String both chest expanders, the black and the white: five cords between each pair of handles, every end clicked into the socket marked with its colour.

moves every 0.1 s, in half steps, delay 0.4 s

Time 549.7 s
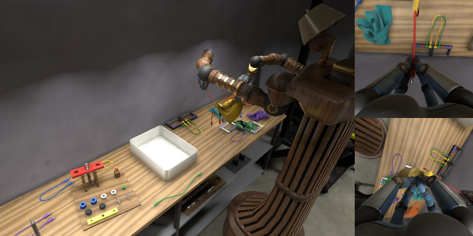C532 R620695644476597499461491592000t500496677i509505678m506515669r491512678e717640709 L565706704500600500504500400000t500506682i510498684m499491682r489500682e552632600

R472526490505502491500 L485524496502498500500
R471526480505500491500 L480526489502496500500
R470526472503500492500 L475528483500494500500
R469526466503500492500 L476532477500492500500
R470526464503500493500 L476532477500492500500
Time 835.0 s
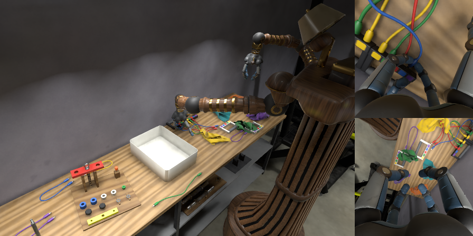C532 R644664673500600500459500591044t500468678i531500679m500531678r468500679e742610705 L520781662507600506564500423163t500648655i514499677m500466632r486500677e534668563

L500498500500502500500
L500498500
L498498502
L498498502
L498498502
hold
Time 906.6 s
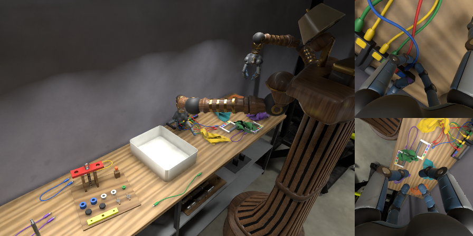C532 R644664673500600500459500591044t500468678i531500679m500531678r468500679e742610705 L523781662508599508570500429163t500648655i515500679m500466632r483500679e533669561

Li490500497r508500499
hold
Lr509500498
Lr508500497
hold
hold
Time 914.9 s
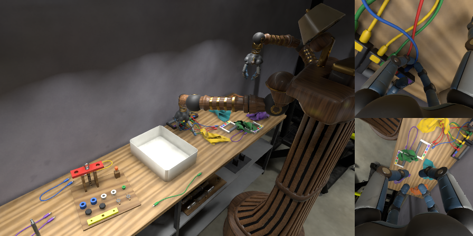C532 R644664673500600500459500591044t500468678i531500679m500531678r468500679e742610705 L523782662502600502571500429163t500648655i510500677m500466632r487500679e535666566

Li485500492r517498490
Li483500490
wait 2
L498500502
L497500505
L495500507i495500496r508499495
L491500507i493498495r512497493
Li492496494r515495491
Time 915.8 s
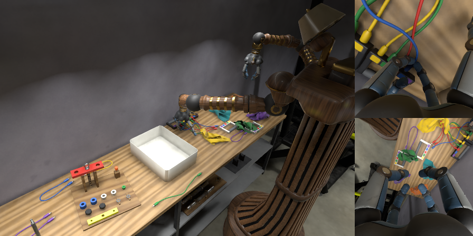C532 R644664673500600500459500591044t500468678i531500679m500531678r468500679e742610705 L524782662501600501570500429163t500648655i509500679m500466632r489500679e535666567

Li488492492r517491490
Li484489489r517488490
Li484488490
Li484491489r516491490
Li484496490r517495490
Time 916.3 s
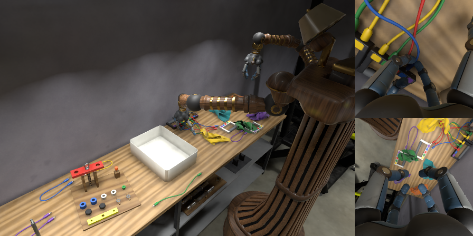C532 R644664673500600500459500591044t500468678i531500679m500531678r468500679e742610705 L523782663502600501570499429163t500648655i511504678m500466632r489504679e535667568

hold
hold
hold
Lr516493490
hold
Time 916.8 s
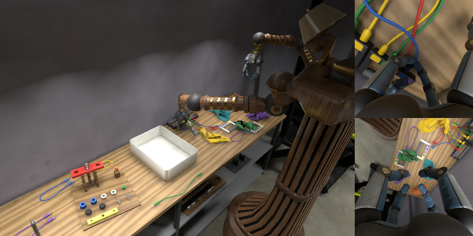C532 R644664673500600500459500591044t500468678i531500679m500531678r468500679e742610705 L523782662502600501570499429163t500648655i511502678m500466632r489502679e535667568

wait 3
L493498505504500499500
L489498508504500497500
L487496508506500497500
L487496508506500497500
L487496508
hold
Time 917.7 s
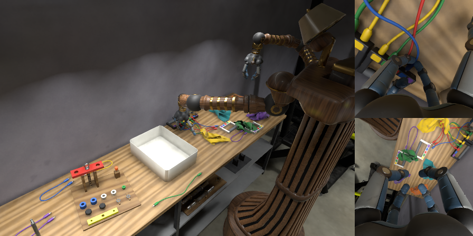C532 R644664673500600500459500591044t500468678i531500679m500531678r468500679e742610705 L522782663502600501570499429163t500648655i511504678m500466632r489504679e535667568

hold
L487496508504500501500
L483496511506500499500e503500510
L482496513e506502513
L482496513504498501500
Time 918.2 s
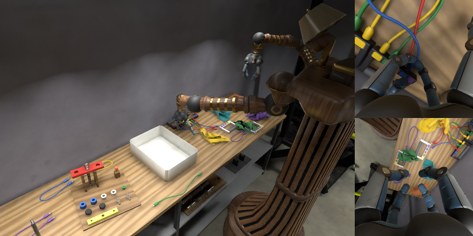C532 R644664673500600500459500591044t500468678i531500679m500531678r468500679e742610705 L522782663505600503570498428163t500648655i511506678m500466632r490507678e535669567

L485496508504498501500
L487496508
hold
hold
L485496510
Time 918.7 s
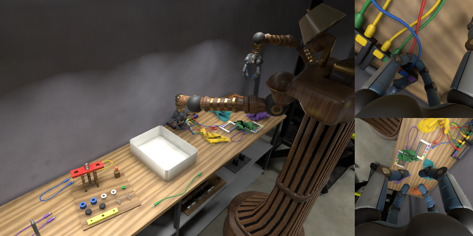C532 R644664673500600500459500591044t500468678i531500679m500531678r468500679e742610705 L520782664507600505570499429163t500648655i511509678m500466632r489510678e536669567

L482496513
L482496513
L480496513
hold
hold
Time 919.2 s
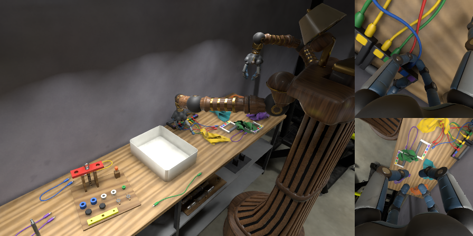C532 R644664673500600500459500591044t500468678i531500679m500531678r468500679e742610705 L520782665507600505570499429163t500648655i511511678m500466632r489511678e536669567

hold
L496500499
L505500493
L510500488
L512500488i482492489r519492489
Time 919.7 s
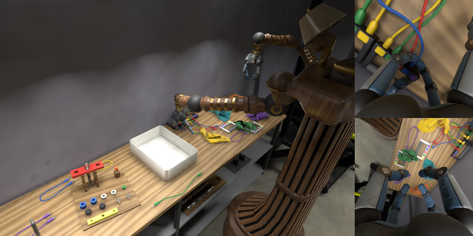C532 R644664673500600500459500591044t500468678i531500679m500531678r468500679e742610706 L519781665507600505570499429163t500648655i512512678m500466632r487511679e536669569

L509500493i482496489r519496488
hold
hold
L502498498
Li504500500r497500500
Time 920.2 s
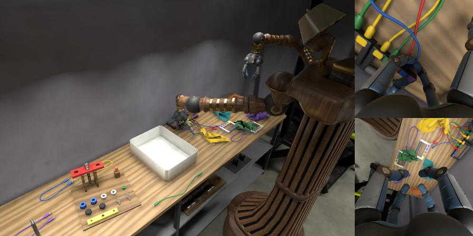C532 R644664674500600500459500591044t500468678i531500679m500531678r468500679e742610706 L521781663506600506570500429163t500648655i512500678m500466632r488500679e534668565

Li507500500r494500500
Li508501501r492500501
Li507500501r492500501
Li505500502r499500501
Li502499503r504500500
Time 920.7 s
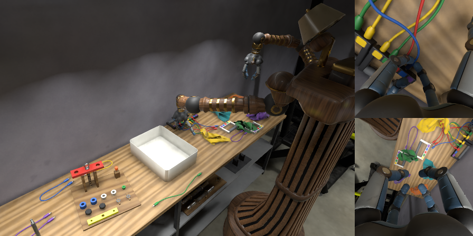C532 R644664673500600500459500591044t500468678i531500679m500531678r468500679e742610705 L522781663506600506570500429163t500648655i513500678m500466632r487499679e534668564

Li494498500r508500499
Li492498499r508500499
L502500500i492497498r504500499
Li491498497r499500500
Lr498500500
